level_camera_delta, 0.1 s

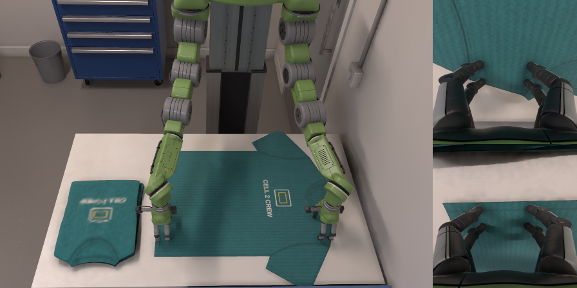R -157 1319 744, 0 100 0, -3 0 100, 73, tips 18 -44 147, 18 44 147, -18 44 147, -18 -44 147. L 436 1318 757, 0 100 0, -2 0 100, 73, tips 18 45 147, 18 -44 147, -18 -45 147, -18 45 147. Base. Camera 1336, 2 75 66, 100 -3 0

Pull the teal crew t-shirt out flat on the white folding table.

R500502500500500500501t500500500i500500500m500500500r500500500 L500502501500500500499t500500500i500500500m500500500r500500500 B500500500
